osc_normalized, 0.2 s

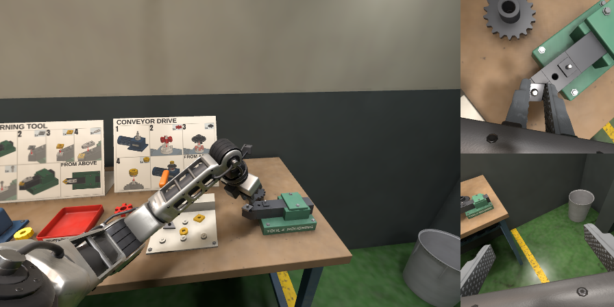R 165 -330 426, 85 23 -47, 32 -94 12, 110. L 533 295 106, 47 -5 -88, -11 -99 0, 18. Base. Head 36 26. Camera 114 54 495, 72 53 -44, 59 -81 0

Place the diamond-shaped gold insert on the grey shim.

[0.000, 0.000, 0.000, 0.000, 0.000, 0.000, -1.00, -0.025, 0.035, 0.038, 0.000, 0.000, -0.042, 0.68, 0.000, 0.000, 0.000, 0.000, 0.000]
